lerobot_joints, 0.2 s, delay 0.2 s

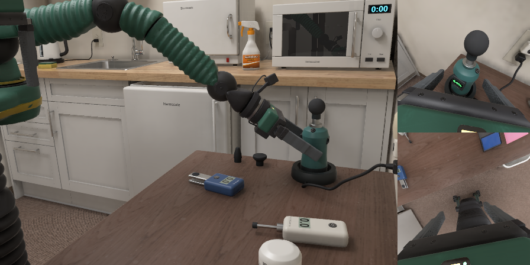R joints -26 10 8 105 -2 65 35, 381 19 295, 0 0 -100, 0 -100 0, 110. L joints 26 73 0 59 2 -6 -1, 757 543 81, 73 37 -58, 45 -89 0, 110. Torso joints 618. Camera 1008 -320 385, -53 80 -29, 84 54 -4
{"right_j1.pos": -26.4, "right_j2.pos": 10.0, "right_j3.pos": 8.4, "right_j4.pos": 105.3, "right_j5.pos": -1.6, "right_j6.pos": 64.9, "right_j7.pos": 35.4, "right_grip.pos": 100, "left_j1.pos": 26.0, "left_j2.pos": 72.9, "left_j3.pos": -0.5, "left_j4.pos": 58.8, "left_j5.pos": 1.7, "left_j6.pos": -6.4, "left_j7.pos": -0.8, "left_grip.pos": 100, "t1.pos": 617.8}

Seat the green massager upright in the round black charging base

{"right_j1.pos": -26.4, "right_j2.pos": 10.0, "right_j3.pos": 8.4, "right_j4.pos": 105.3, "right_j5.pos": -1.6, "right_j6.pos": 64.9, "right_j7.pos": 35.4, "right_grip.pos": 100, "left_j1.pos": 26.0, "left_j2.pos": 59.0, "left_j3.pos": -0.2, "left_j4.pos": 83.1, "left_j5.pos": 1.3, "left_j6.pos": -16.6, "left_j7.pos": -0.8, "left_grip.pos": 100, "t1.pos": 617.8}
